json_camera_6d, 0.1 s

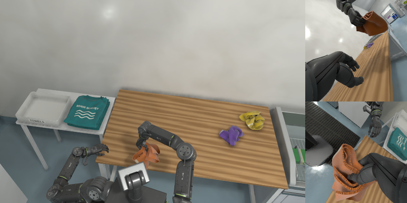R -45 311 1616, 47 73 51, -84 18 52, 5, tips 19 28 105, 19 47 106, 6 43 105, -10 38 101, -23 40 91. L -330 359 1760, 50 40 77, -76 63 16, 24, tips 12 -21 104, 18 -58 105, 3 -58 105, -11 -58 102, -23 -60 92. Base. Camera 1651, 3 -69 -72
{"right": {"position": [-0.045, 0.311, 1.616], "rotation": [-0.284, 0.665, -0.690, -0.838, 0.177, 0.516], "gripper": 0.005, "thumb": [0.019, 0.028, 0.105], "index": [0.019, 0.047, 0.106], "middle": [0.006, 0.043, 0.105], "ring": [-0.010, 0.038, 0.101], "little": [-0.023, 0.040, 0.091]}, "left": {"position": [-0.330, 0.359, 1.760], "rotation": [0.419, 0.663, -0.620, -0.760, 0.630, 0.160], "gripper": 0.024, "thumb": [0.012, -0.021, 0.104], "index": [0.018, -0.058, 0.105], "middle": [0.003, -0.058, 0.105], "ring": [-0.011, -0.058, 0.102], "little": [-0.023, -0.060, 0.092]}, "base": [0.000, 0.000, 0.000]}

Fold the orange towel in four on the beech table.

{"right": {"position": [-0.041, 0.306, 1.625], "rotation": [-0.369, 0.613, -0.699, -0.859, 0.063, 0.508], "gripper": 0.000, "thumb": [0.017, 0.063, 0.087], "index": [0.016, 0.029, 0.097], "middle": [0.004, 0.034, 0.100], "ring": [-0.010, 0.038, 0.101], "little": [-0.023, 0.041, 0.092]}, "left": {"position": [-0.330, 0.359, 1.760], "rotation": [0.419, 0.662, -0.622, -0.760, 0.630, 0.159], "gripper": 0.024, "thumb": [0.013, -0.021, 0.104], "index": [0.018, -0.058, 0.105], "middle": [0.003, -0.058, 0.105], "ring": [-0.011, -0.058, 0.102], "little": [-0.023, -0.060, 0.092]}, "base": [0.000, 0.000, 0.000]}
